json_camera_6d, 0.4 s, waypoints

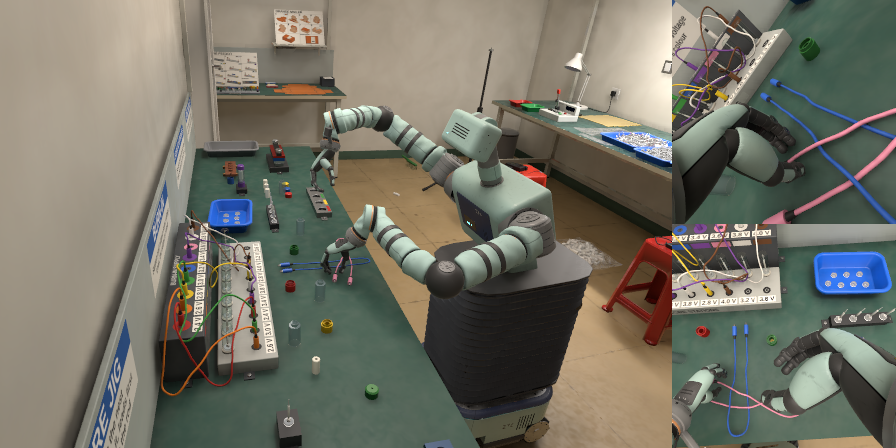R -31 -118 1412, 32 92 -24, -81 39 43, 30, tips 12 18 104, 20 61 105, 6 60 105. L -2 137 1362, -5 90 44, 100 2 7, 21, tips 12 -22 105, 20 -56 106, 5 -56 105. Base. Camera 747, 5 -89 -45
{"right": {"position": [-0.031, -0.118, 1.412], "rotation": [-0.491, -0.053, -0.869, -0.810, 0.393, 0.434], "gripper": 0.030, "thumb": [0.012, 0.018, 0.104], "index": [0.020, 0.061, 0.105], "middle": [0.006, 0.060, 0.105]}, "left": {"position": [-0.002, 0.137, 1.362], "rotation": [-0.053, -0.443, 0.895, 0.997, 0.023, 0.070], "gripper": 0.021, "thumb": [0.012, -0.022, 0.105], "index": [0.020, -0.056, 0.106], "middle": [0.005, -0.056, 0.105]}, "base": [0.000, 0.000, 0.000]}

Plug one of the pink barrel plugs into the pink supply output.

{"right": {"position": [-0.031, -0.118, 1.412], "rotation": [-0.491, -0.052, -0.869, -0.811, 0.393, 0.434], "gripper": 0.030, "thumb": [0.013, 0.018, 0.104], "index": [0.020, 0.061, 0.105], "middle": [0.006, 0.060, 0.105]}, "left": {"position": [0.001, 0.097, 1.336], "rotation": [-0.053, -0.443, 0.895, 0.997, 0.022, 0.070], "gripper": 0.022, "thumb": [0.012, -0.023, 0.105], "index": [0.020, -0.056, 0.106], "middle": [0.005, -0.056, 0.105]}, "base": [0.000, 0.000, 0.000]}
